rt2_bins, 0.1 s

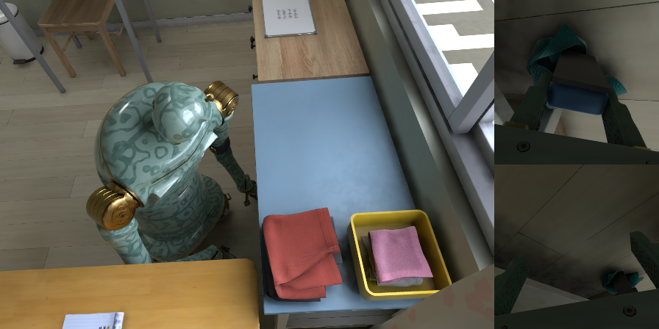R 357 -25 195, 1 40 -91, -99 -9 -5, 105. L 241 341 98, 8 31 -95, -95 -26 -17, 49. Base. Camera 789 -323 1695, -36 41 -83, 81 59 -6

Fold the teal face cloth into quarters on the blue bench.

0 128 128 128 128 128 128 13 128 127 129 127 128 128 164 128 128 128
